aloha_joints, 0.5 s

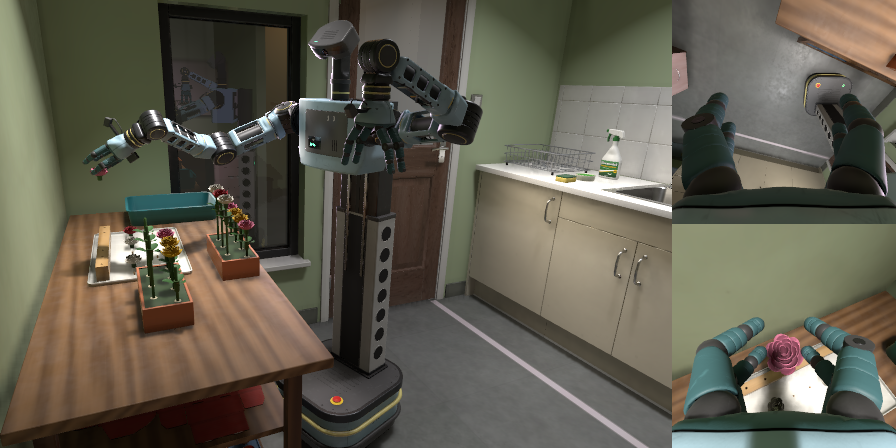R joints 59 26 -35 71 -3 -85 148, 706 -383 323, 58 -59 -56, -71 -70 0, 40, tips 19 -28 131, 19 29 131, -19 28 131, -19 -28 131. L joints 126 79 -99 94 -81 116 -73, 406 451 417, 0 0 -100, 0 -100 0, 112, tips 19 66 131, 19 -66 131, -19 -66 131, -19 66 131. Torso joints 750. Base. Camera 1182 1098 578, -69 -67 -29, -70 71 3
[2.206, 1.385, -1.727, 1.648, -1.411, 2.028, -1.281, 1.00, 0.019, 0.066, 0.131, 0.019, -0.066, 0.131, -0.019, -0.066, 0.131, -0.019, 0.066, 0.131, 1.030, 0.452, -0.609, 1.233, -0.050, -1.487, 2.592, 0.36, 0.019, -0.028, 0.131, 0.019, 0.029, 0.131, -0.019, 0.028, 0.131, -0.019, -0.028, 0.131, 0.750, 0.000, 0.000, 0.000]

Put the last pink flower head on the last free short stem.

[2.204, 1.391, -1.729, 1.638, -1.416, 2.025, -1.296, 1.00, 0.019, 0.066, 0.131, 0.019, -0.066, 0.131, -0.019, -0.066, 0.131, -0.019, 0.066, 0.131, 1.037, 0.442, -0.616, 1.229, -0.059, -1.497, 2.596, 0.36, 0.019, -0.028, 0.131, 0.019, 0.029, 0.131, -0.019, 0.024, 0.130, -0.019, -0.023, 0.131, 0.750, 0.003, 0.044, 0.071]
